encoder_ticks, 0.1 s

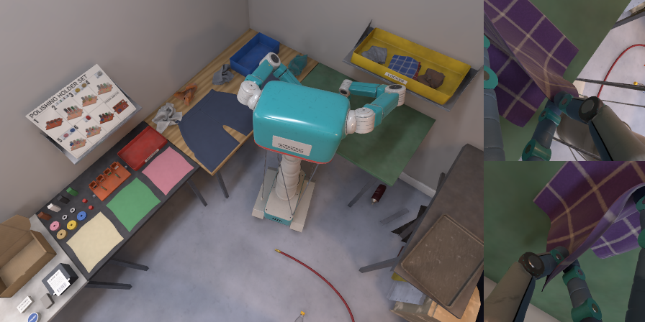R joints 66 43 -92 94 55 -64 5, 486 -211 885, 28 -9 -96, 31 95 0, 0, tips 0 -4 124, 75 0 122, 0 4 127, -75 0 122. L joints 79 15 -109 99 -107 22 -5, 261 -92 894, -19 -55 -81, -29 -76 58, 0, tips 0 -3 122, 83 0 119, 0 -9 128, -85 0 117. Torso joints 577. Base. Camera -792 -85 2350, 40 22 -89, 35 -93 -8
2802,2537,1006,3119,2670,1320,2107,0,0,-4,124,75,0,122,0,4,127,-75,0,122,2948,2216,806,3171,829,2294,1986,0,0,-3,122,83,0,119,0,-9,128,-85,0,117,577,0,0,2048

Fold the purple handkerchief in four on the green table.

2805,2488,1005,3049,2712,1311,2068,0,0,15,112,76,0,121,0,-27,107,-75,0,122,2950,2220,781,3157,862,2271,1945,0,0,-15,113,84,0,118,0,21,110,-85,0,118,579,0,0,2048
